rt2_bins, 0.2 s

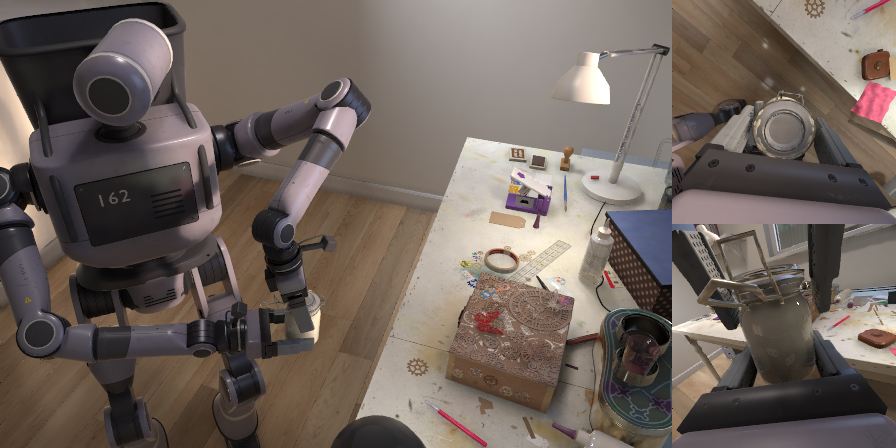R 422 244 115, 27 96 -5, 96 -27 -1, 72. L 422 241 173, 7 21 -98, 96 -27 1, 82. Camera 1210 -53 995, -73 34 -59, 42 91 0

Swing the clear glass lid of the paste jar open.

0 128 128 128 128 128 128 88 127 128 133 152 121 127 34
